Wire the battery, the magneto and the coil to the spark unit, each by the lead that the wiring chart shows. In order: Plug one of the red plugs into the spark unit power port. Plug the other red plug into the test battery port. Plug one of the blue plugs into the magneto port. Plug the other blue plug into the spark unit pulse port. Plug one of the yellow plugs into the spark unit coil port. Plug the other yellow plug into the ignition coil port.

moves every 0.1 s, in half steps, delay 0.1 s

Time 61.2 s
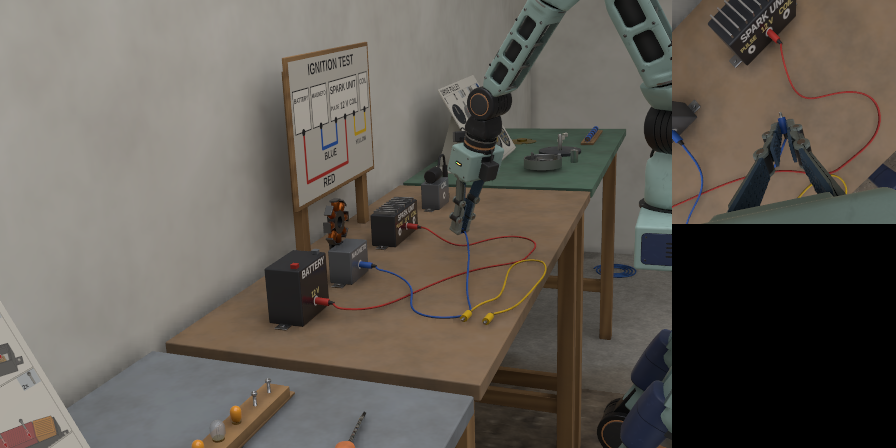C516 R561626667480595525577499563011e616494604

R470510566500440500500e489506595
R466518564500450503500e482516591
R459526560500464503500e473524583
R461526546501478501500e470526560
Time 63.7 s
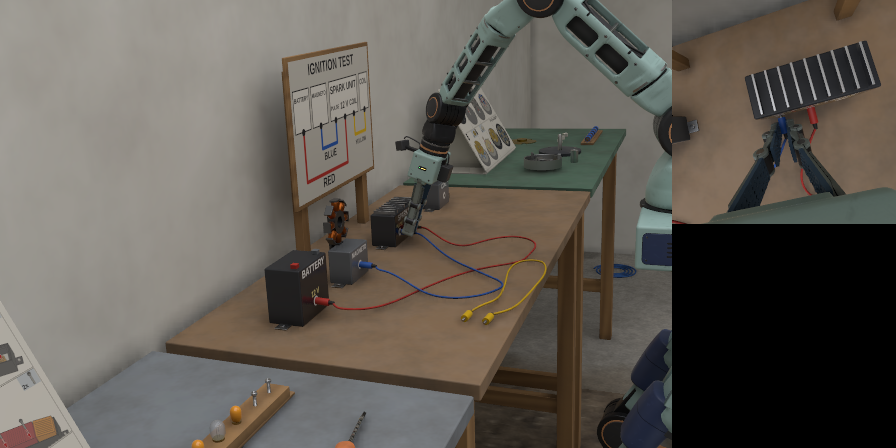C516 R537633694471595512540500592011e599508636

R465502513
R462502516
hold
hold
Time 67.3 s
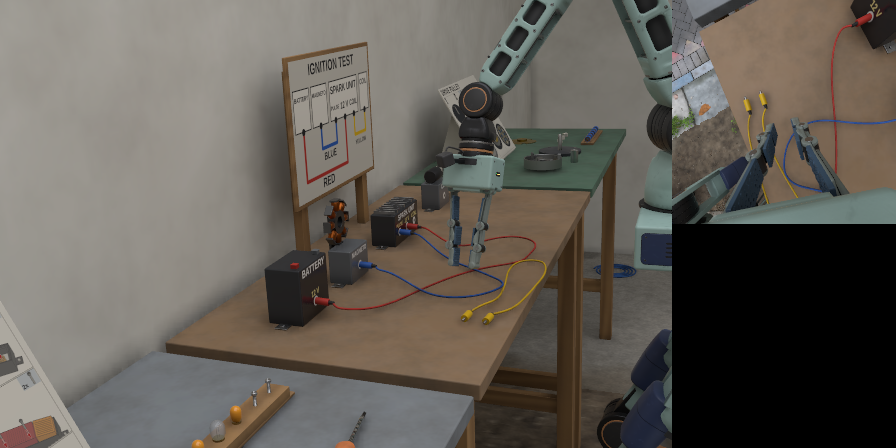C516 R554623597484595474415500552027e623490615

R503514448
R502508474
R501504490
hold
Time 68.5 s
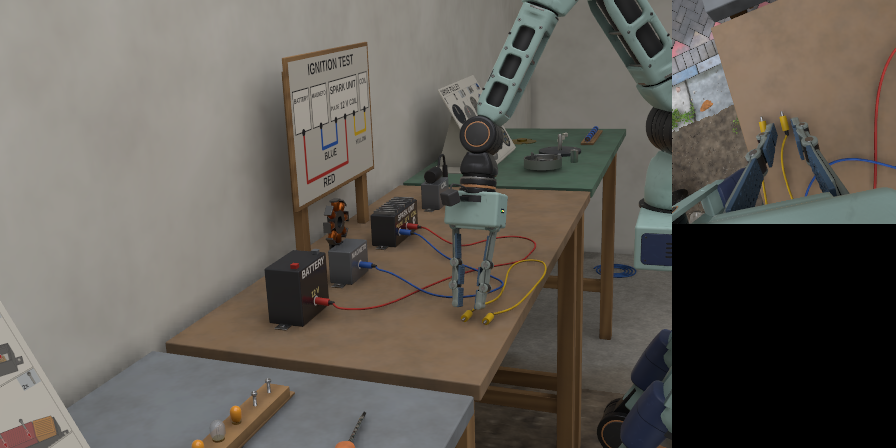C516 R553636581485595472411500546027e611497612

hold
R501502499
R500502500499500499472
R500504500
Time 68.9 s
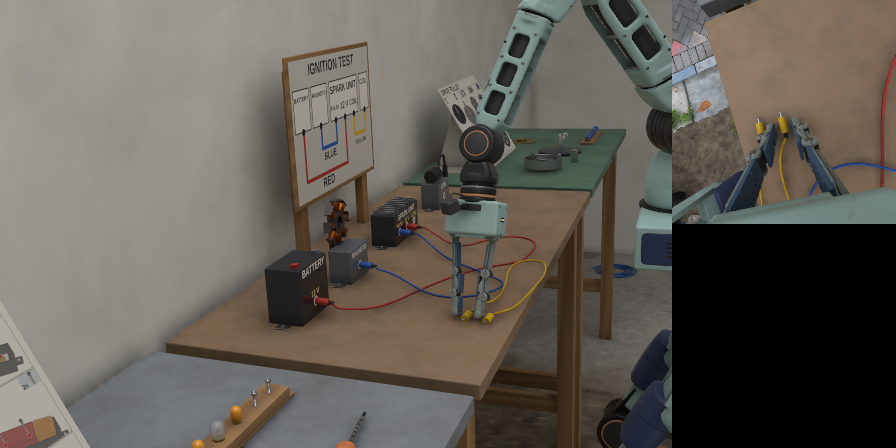C516 R552639581485595472411500546027e609498611

hold
hold
hold
hold
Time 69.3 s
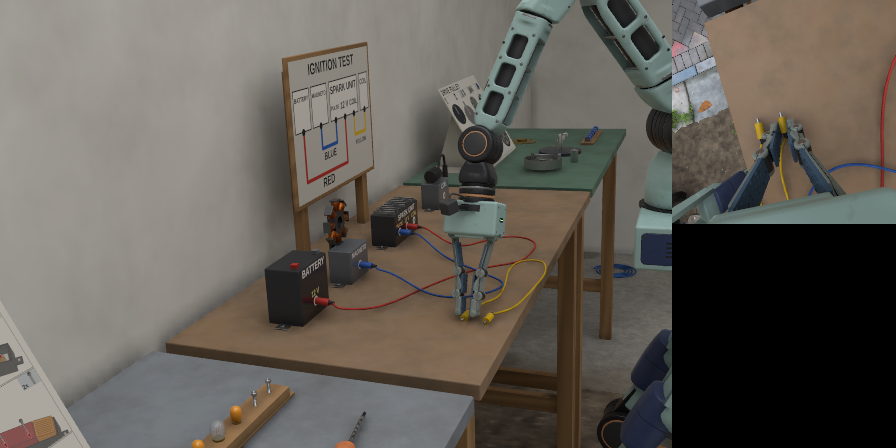C516 R552639581485595472411500546012e608498612

hold
hold
hold
hold
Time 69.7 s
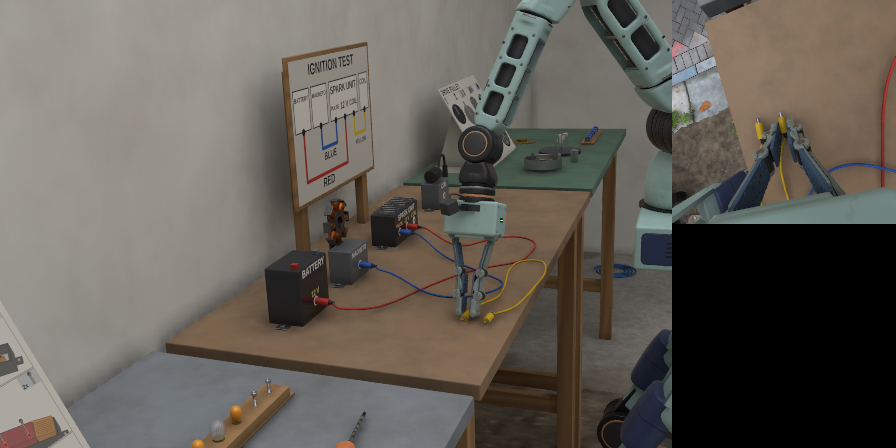C516 R552639581485595472411500546011e608498612

R504478504
R505454515500502500500
R505440552500512500500
R509444586500524500500
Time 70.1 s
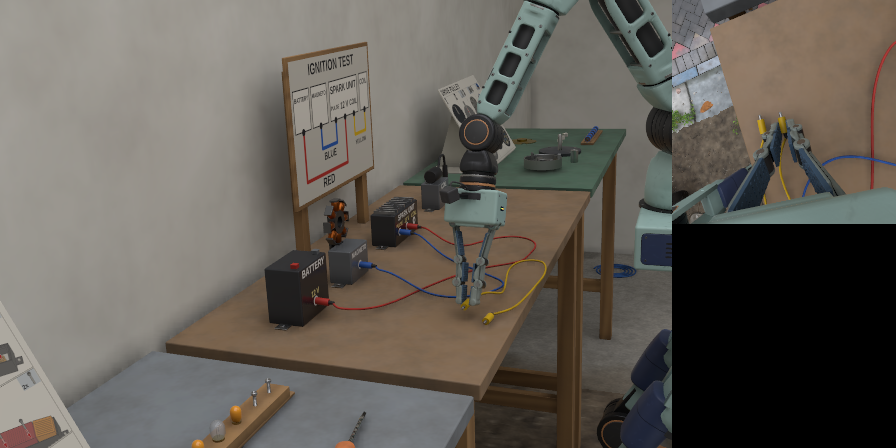C516 R553633584485595472412500548011e612496612

R512462609500532500500
R515480614500536500500
R514490619500542500500
R514496619500546500500
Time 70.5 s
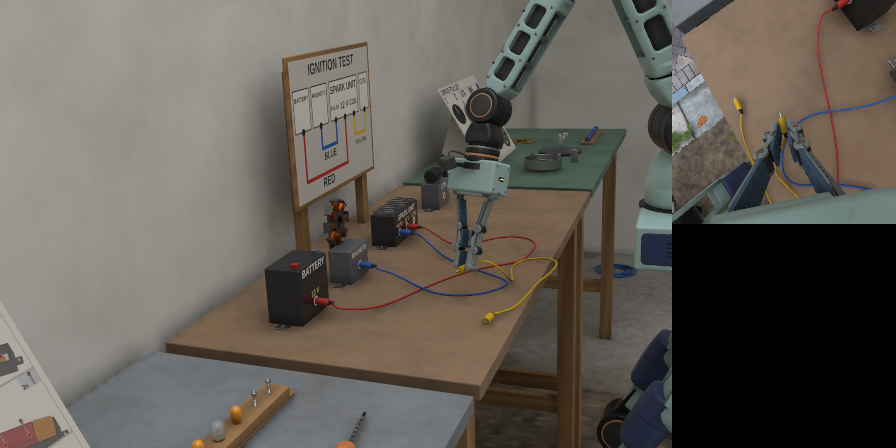C516 R556625608478594476427500569011e624490618

R512498614501546499500
R512498614501548499500
R514500613500550500500e506498511
R512500614501550501500
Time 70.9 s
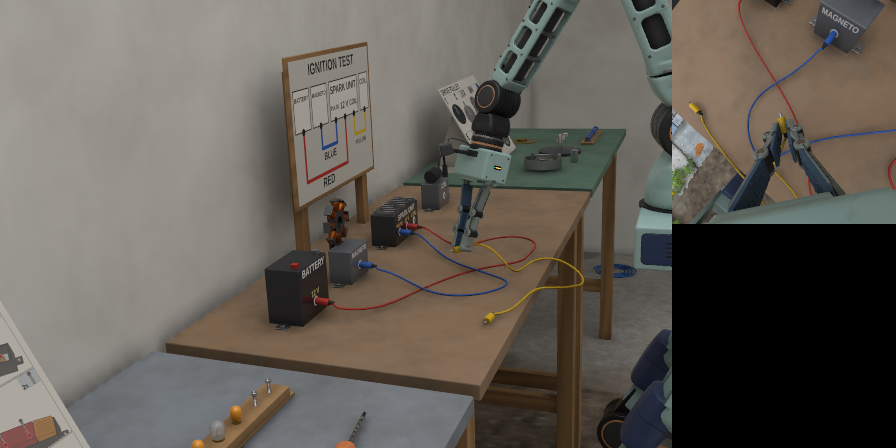C516 R558624633471594485457501590011e628488624

R511502613503548500500
R511502613503548500500
R511504616501548501500
R511504619501548501500
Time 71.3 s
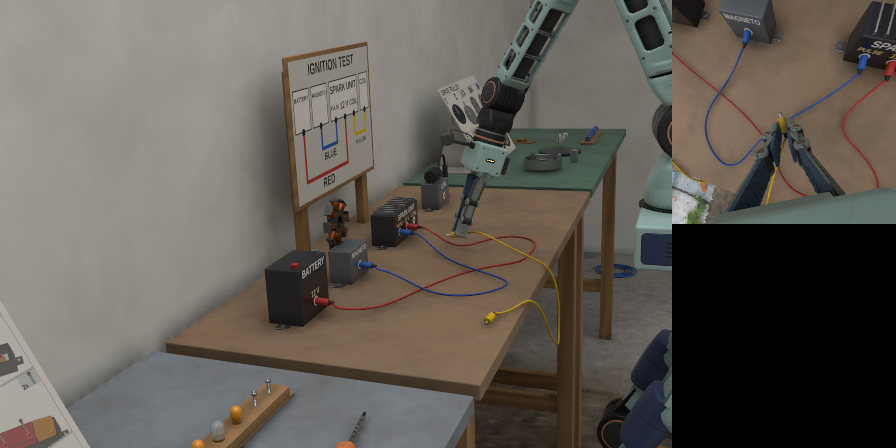C516 R561625658467594497492500600011e627489627

R508506619500546500500
R504506617501542499500
R502510622503538500500
R498516617501532501500e456532538
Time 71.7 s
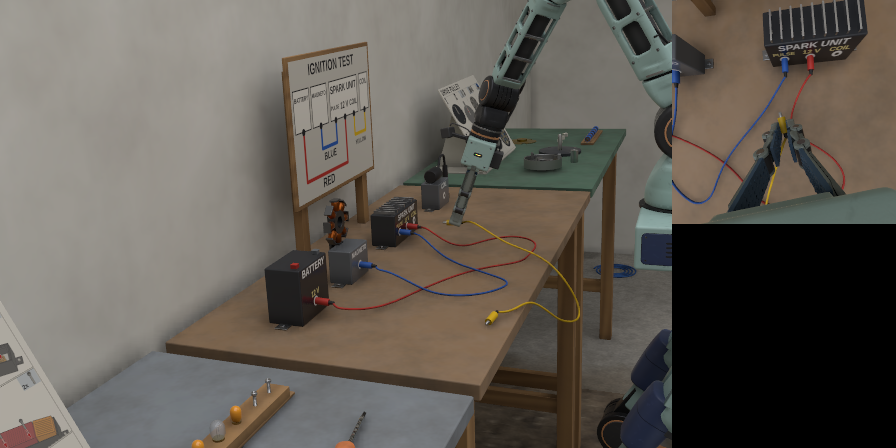C516 R562626685468594508525500597011e622492633

R491520602501524501500
R482522580503514500500
R481520551
R484516529501502501500
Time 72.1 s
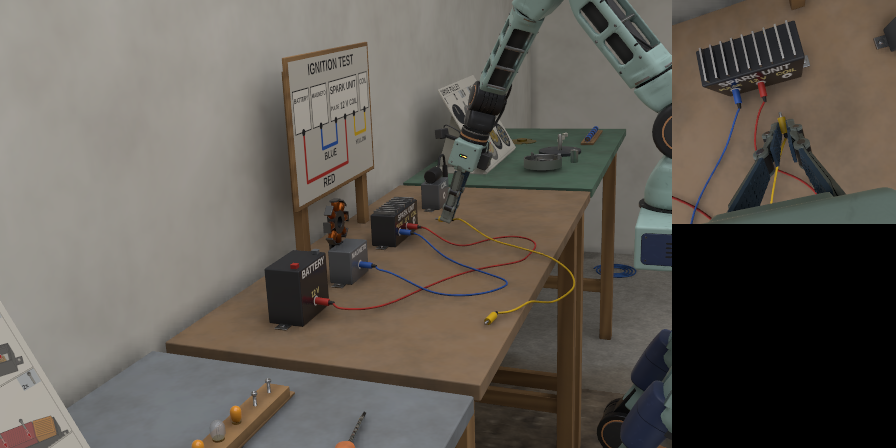C516 R560630705469594513540500592011e612500642

R487510510
R492504503
R497502500
hold
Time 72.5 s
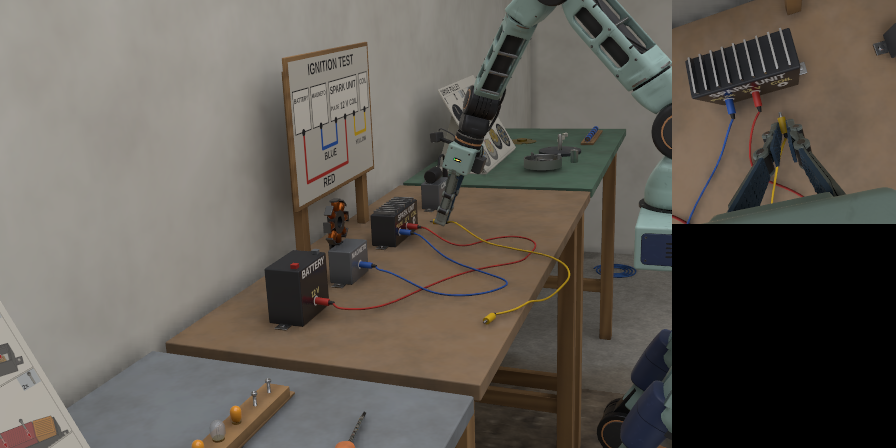C516 R557632708469594514540500592011e609503645

hold
hold
R490500513
R481502526
R475506532
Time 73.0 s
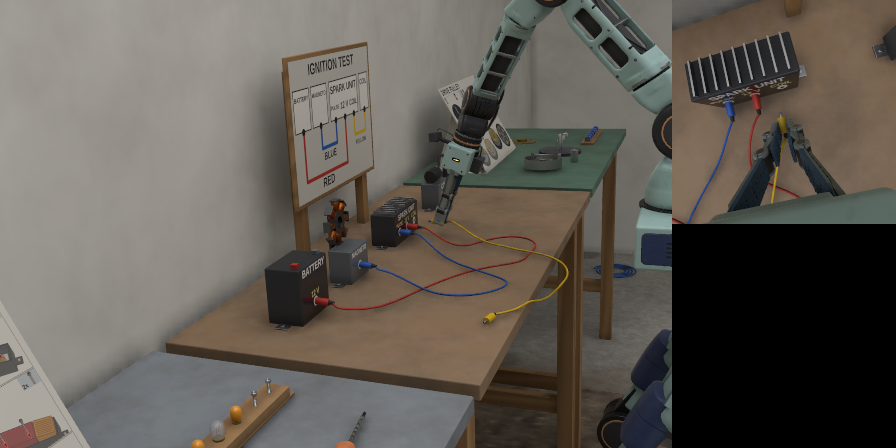C516 R556632709469594514540500592011e609504645

R472504529
R475502520
R479500513501500501500
R480500509
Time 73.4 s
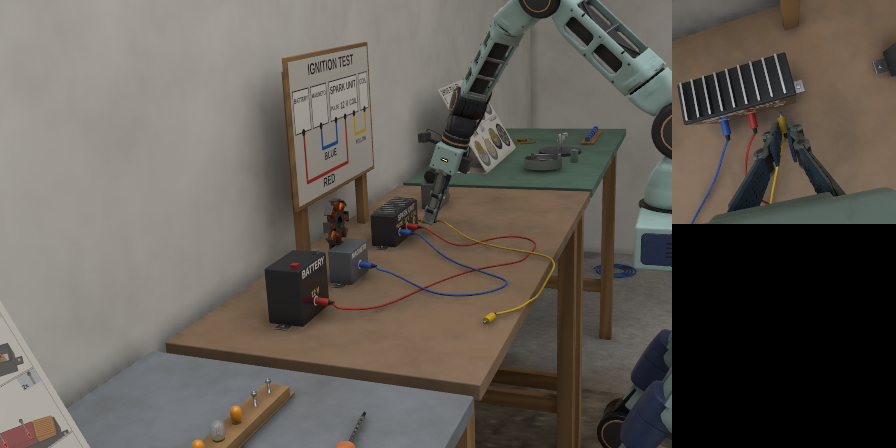C516 R551633715469594514540500592011e604508648

R482498507
R482500507
R479500508
R475500509
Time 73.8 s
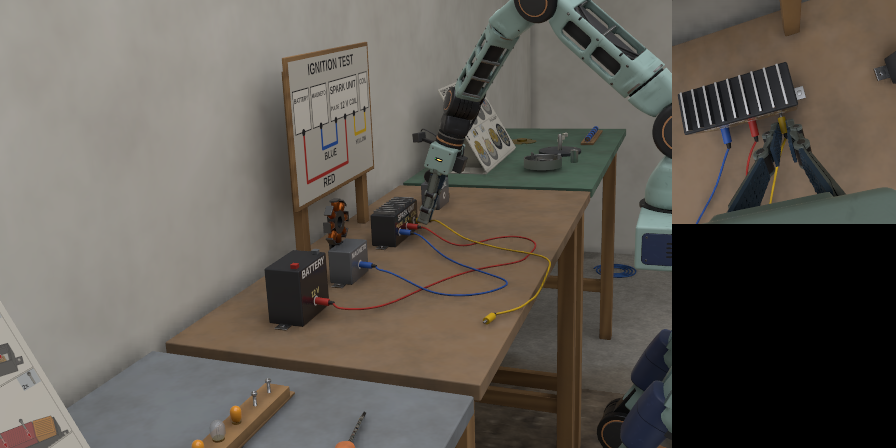C516 R548633716470594513540500592011e602511648

R469500512
R464500515
R456498516
hold
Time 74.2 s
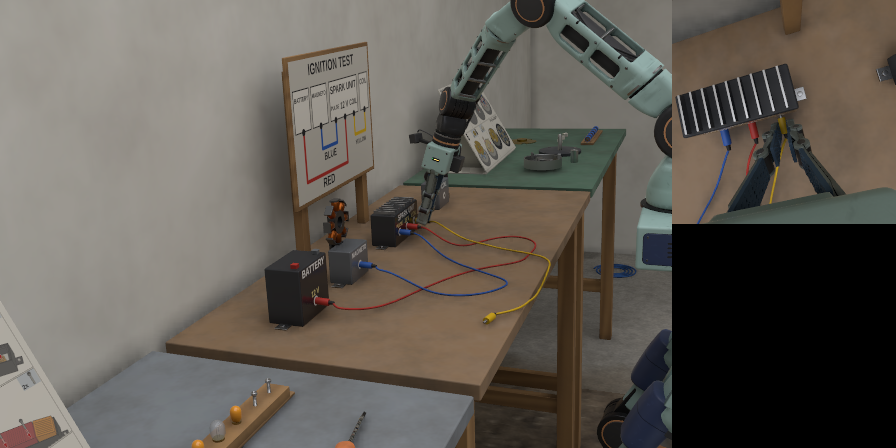C516 R547634717472595512540500592011e600513649

hold
hold
R456494516
R451494519
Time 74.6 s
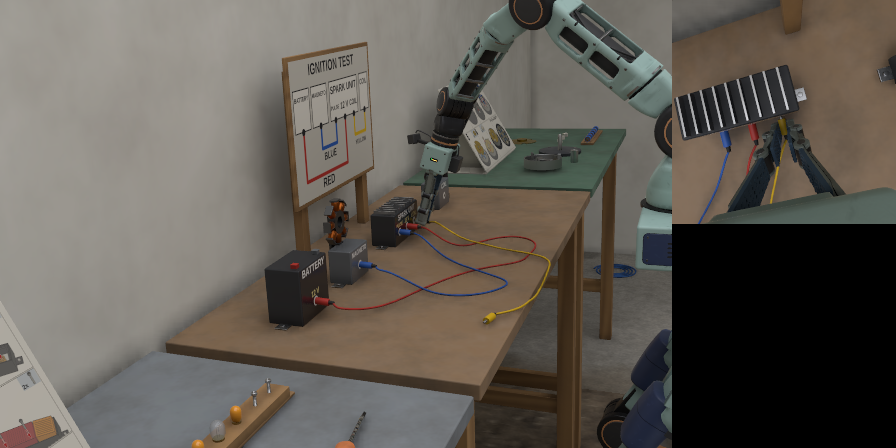C516 R547634717473595512540500592011e599513648

hold
hold
hold
hold
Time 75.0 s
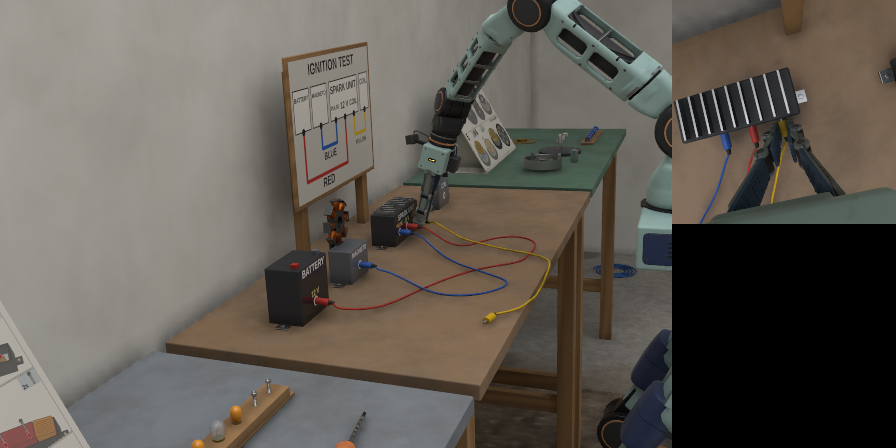C516 R546634717473596511540500592011e598514649

R452492518
R450492521
R450492521
hold
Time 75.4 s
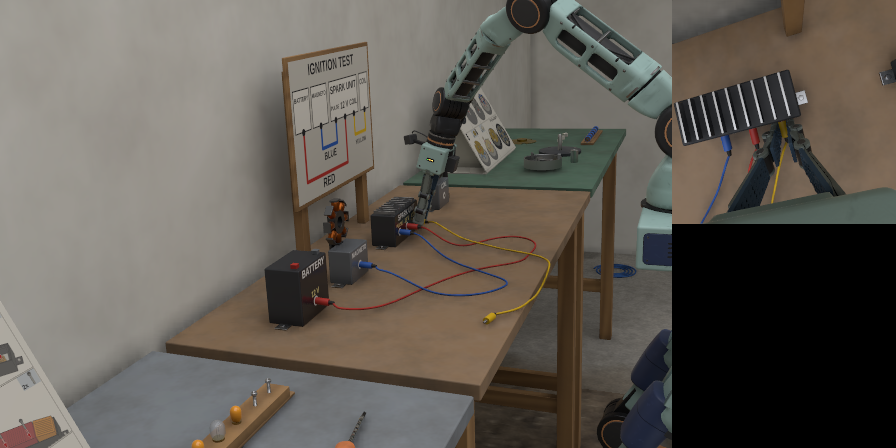C516 R545634718474596511540501592011e598515649

hold
R472492509
R489492503e518480495
R497492497
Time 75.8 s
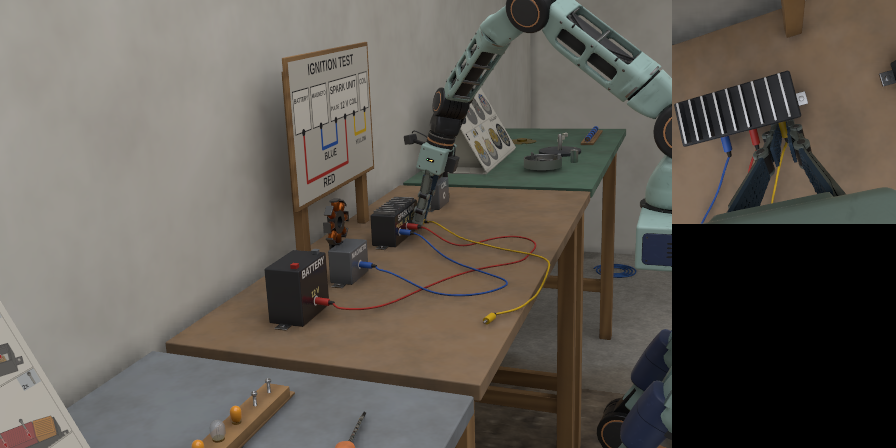C516 R545634718473595512540500592011e598515649

R504492496
R504492496
hold
hold
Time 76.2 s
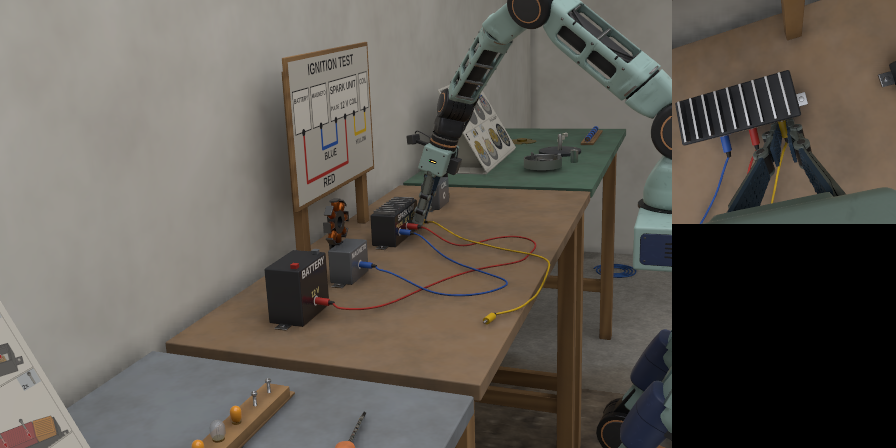C516 R545635717470594513540500592011e600513648

R501498499500500500500 B500500500
hold
hold
hold
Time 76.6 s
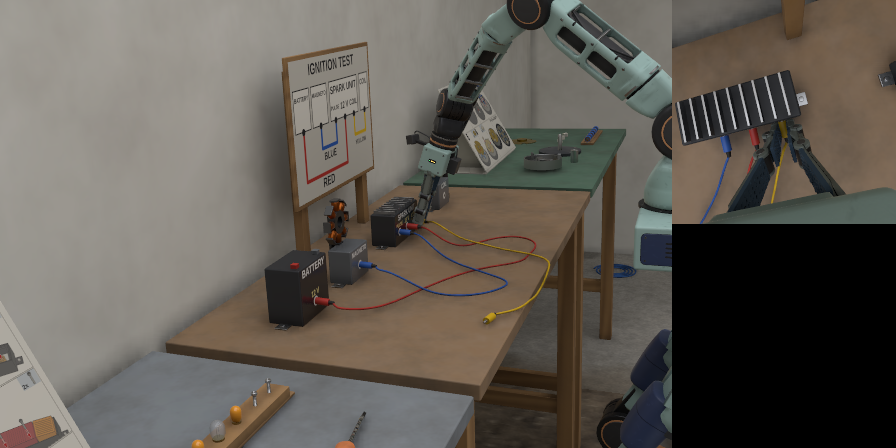C516 R545634717471595513540500592011e599513648

R500500500
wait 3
R500500500500500500516
hold
hold
